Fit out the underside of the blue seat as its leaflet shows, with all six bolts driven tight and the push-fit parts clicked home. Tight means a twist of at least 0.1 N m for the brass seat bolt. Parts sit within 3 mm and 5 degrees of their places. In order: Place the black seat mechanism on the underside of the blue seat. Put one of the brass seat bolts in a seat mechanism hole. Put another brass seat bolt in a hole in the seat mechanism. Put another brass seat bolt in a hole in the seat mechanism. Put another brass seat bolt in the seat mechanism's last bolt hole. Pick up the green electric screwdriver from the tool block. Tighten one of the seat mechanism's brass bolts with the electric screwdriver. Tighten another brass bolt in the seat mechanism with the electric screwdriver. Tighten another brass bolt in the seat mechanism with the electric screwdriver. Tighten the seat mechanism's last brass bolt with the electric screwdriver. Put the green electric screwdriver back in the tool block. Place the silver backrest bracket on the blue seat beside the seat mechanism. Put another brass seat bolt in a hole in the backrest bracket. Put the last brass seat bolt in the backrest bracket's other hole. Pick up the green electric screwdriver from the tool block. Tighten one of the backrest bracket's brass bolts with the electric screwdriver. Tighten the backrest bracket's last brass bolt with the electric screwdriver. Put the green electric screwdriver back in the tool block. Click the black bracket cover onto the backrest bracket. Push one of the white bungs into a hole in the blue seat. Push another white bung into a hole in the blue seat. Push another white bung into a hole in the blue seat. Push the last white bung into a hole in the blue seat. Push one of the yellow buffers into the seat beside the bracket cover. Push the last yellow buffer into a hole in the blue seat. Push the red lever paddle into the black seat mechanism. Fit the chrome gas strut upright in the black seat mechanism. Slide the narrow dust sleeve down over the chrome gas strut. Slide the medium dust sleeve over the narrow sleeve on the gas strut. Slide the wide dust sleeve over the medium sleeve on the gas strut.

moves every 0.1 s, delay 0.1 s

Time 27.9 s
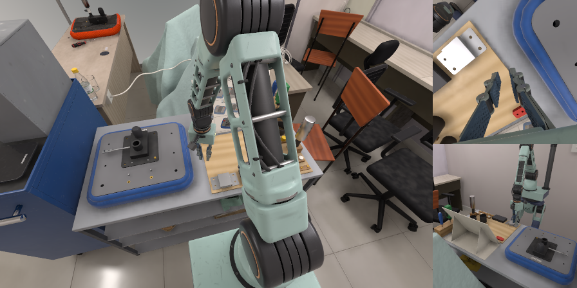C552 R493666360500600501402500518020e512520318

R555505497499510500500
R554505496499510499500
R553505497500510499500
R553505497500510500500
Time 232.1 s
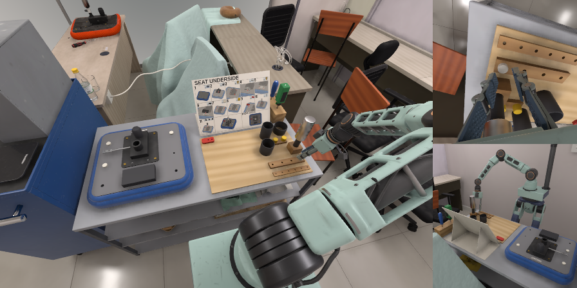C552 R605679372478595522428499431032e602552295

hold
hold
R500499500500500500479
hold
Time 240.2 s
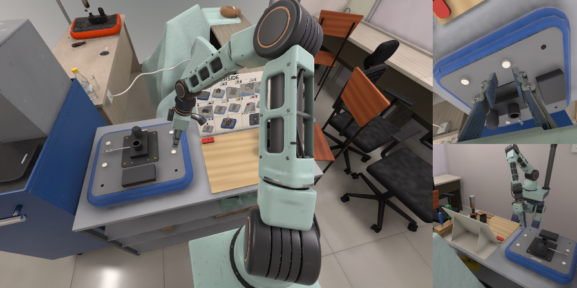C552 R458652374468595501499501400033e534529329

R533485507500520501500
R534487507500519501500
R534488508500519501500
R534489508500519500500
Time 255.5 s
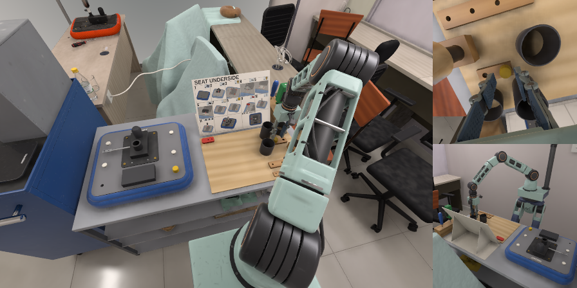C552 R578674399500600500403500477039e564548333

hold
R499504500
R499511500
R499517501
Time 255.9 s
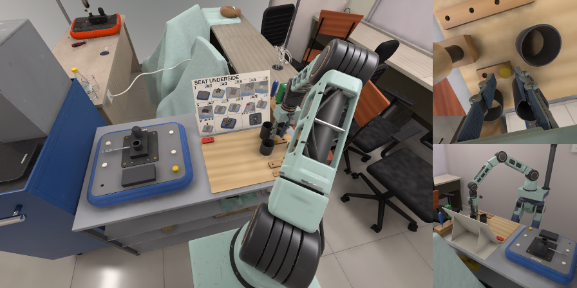C552 R578676400500600500403500477039e564549334

R500516501
R500511500
hold
hold
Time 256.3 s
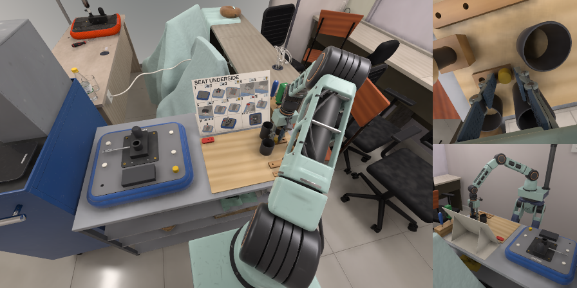C552 R578681400500600500403500477039e564552335

hold
R500500500500500500478
hold
hold
hold
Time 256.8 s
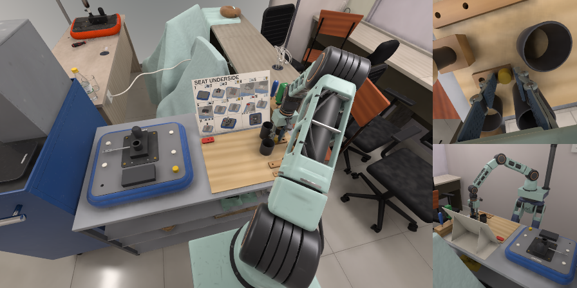C552 R578681400500600500403500477028e564552335

hold
hold
R500497500
R500490500
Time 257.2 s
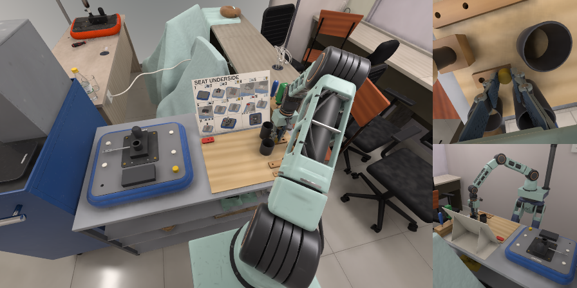C552 R578681400500600500403500477025e564552335

R500483500
R500479500
R500482500
R500490500
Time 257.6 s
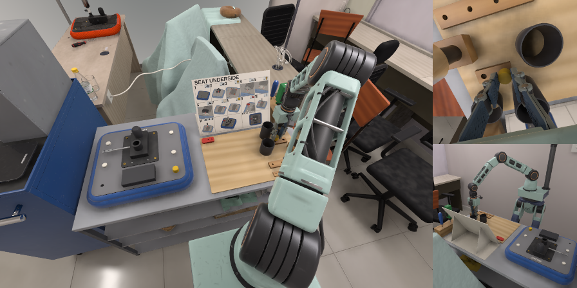C552 R578673400500600501403500477025e563547333

hold
hold
hold
R492489497500499500500
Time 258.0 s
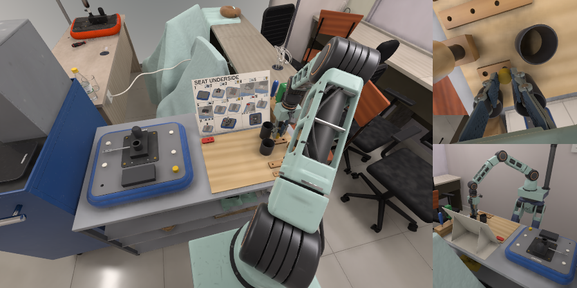C552 R578672400500600500403500477025e563547333

R482478493500498500500
R467475489500497500500
R456479485499496500500
R450484483499496500500
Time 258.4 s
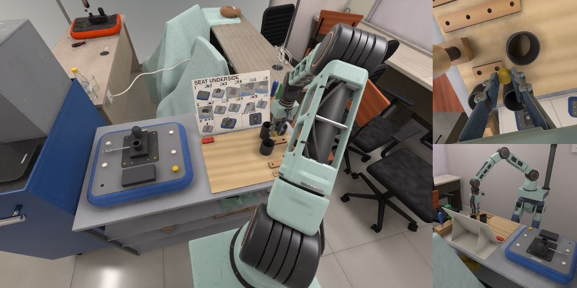C552 R568664396500600501403500474025e556536328

R448487482499496500500
R448490481499496501500
R448491482499496501500
R447492481499496501500
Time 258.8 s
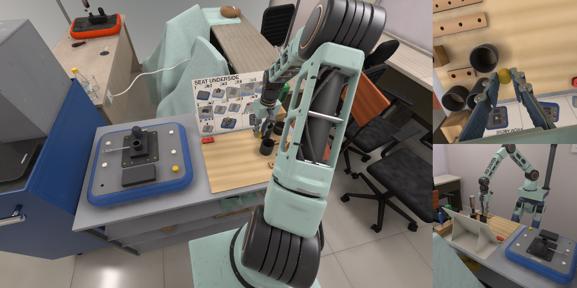C552 R545658388500600500405500468025e545526324

R447493481500496500500
R448495481500496500500
R447495482499496500500
R447495482499496501500e479493494
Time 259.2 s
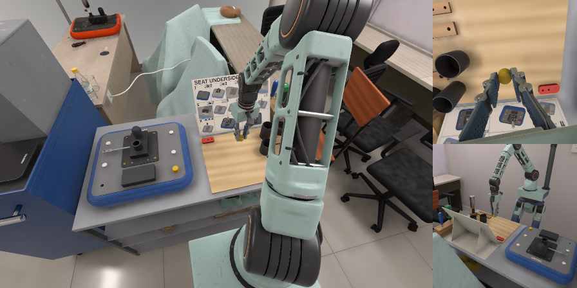C552 R523655380500600501407501462025e533521320

R448496482499496501500e480494494
R448497481500496500500e478495495
R447497481500496500500e476496495
R446497482500496501500
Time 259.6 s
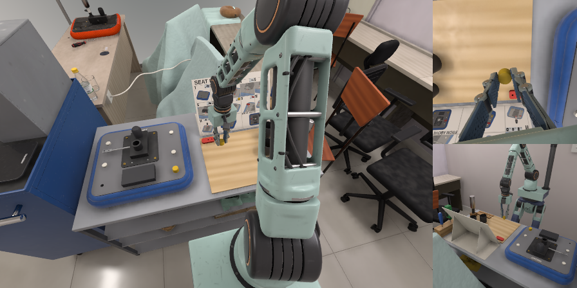C552 R500654371500600500410500457025e523518318

R447497482499496501500
R447498481499496500500
R447498481500496500500
R448498482500496501500
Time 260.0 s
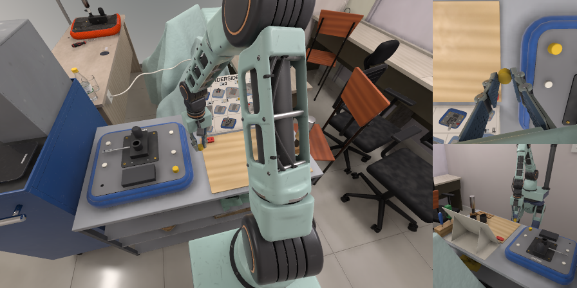C552 R477653363501600499413500452025e512518316

R447498482500496501500
R447498482500496500500
R447499481500496500500
R448499482500496501500
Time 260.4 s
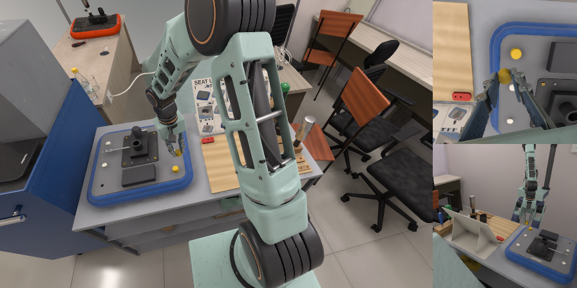C552 R454652355501600500416500446025e500521314

R447499482500496501500
R447500481500496501500
R448501481500496501500
R448501482500496501500
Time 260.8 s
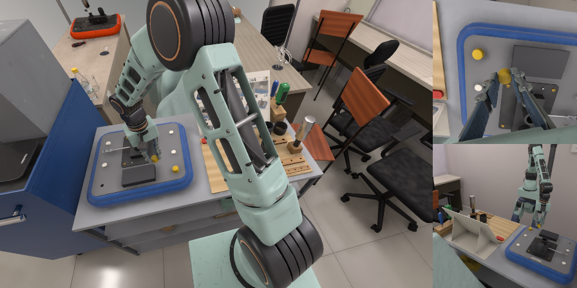C552 R431652347500600499419500441025e488526313

R446502482500496500500
R447504482500497500500
R448505481500497501500e471523496
R449506481501496501500e471526496
